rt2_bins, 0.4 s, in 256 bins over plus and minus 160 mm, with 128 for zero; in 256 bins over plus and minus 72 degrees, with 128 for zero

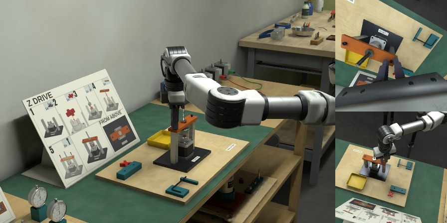R 763 28 163, 1 -1 -100, -60 80 -2, 16. Base. Camera 24 1317 761, 48 -81 -35, -86 -51 0

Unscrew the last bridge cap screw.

0 128 128 128 129 128 40 218 128 128 128
